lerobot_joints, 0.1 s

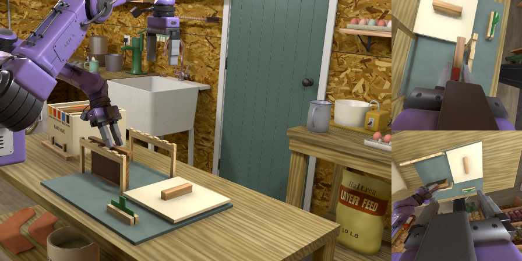R joints 140 -9 22 46 30 -115 60, 583 -71 1302, 0 0 -100, 0 -100 0, 94. L joints 105 43 60 100 -44 -50 -35, 517 81 1011, 4 -54 -84, -100 -8 0, 27. Torso joints 843. Base. Camera -266 -1157 1464, 65 71 -26, 74 -67 5
{"right_j1.pos": 140.1, "right_j2.pos": -8.5, "right_j3.pos": 22.5, "right_j4.pos": 46.2, "right_j5.pos": 30.0, "right_j6.pos": -114.9, "right_j7.pos": 60.2, "right_grip.pos": 100, "left_j1.pos": 105.0, "left_j2.pos": 43.1, "left_j3.pos": 59.6, "left_j4.pos": 100.3, "left_j5.pos": -43.7, "left_j6.pos": -49.9, "left_j7.pos": -34.6, "left_grip.pos": 29, "t1.pos": 843.4, "forward.pos": 0.0, "left.pos": 0.0, "turn_left.pos": 0.0}

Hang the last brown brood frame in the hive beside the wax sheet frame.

{"right_j1.pos": 140.1, "right_j2.pos": -8.5, "right_j3.pos": 22.5, "right_j4.pos": 46.2, "right_j5.pos": 30.0, "right_j6.pos": -114.9, "right_j7.pos": 60.2, "right_grip.pos": 100, "left_j1.pos": 104.9, "left_j2.pos": 43.1, "left_j3.pos": 59.6, "left_j4.pos": 100.1, "left_j5.pos": -43.6, "left_j6.pos": -49.8, "left_j7.pos": -34.7, "left_grip.pos": 0, "t1.pos": 843.4, "forward.pos": 0.0, "left.pos": 0.0, "turn_left.pos": 0.0}
